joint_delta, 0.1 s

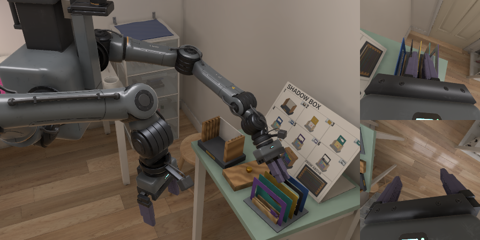R joints -11 130 21 124 -66 33 -13, 393 -356 345, 7 3 -100, -39 -92 -5, 94. L joints 80 17 -98 60 -24 1 -95, 740 -18 149, 53 -58 -61, -74 -68 0, 16. Torso joints 499. Base. Camera 516 -902 999, -12 80 -59, 99 15 1

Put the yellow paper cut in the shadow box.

L489490494481508504492500 B500500500
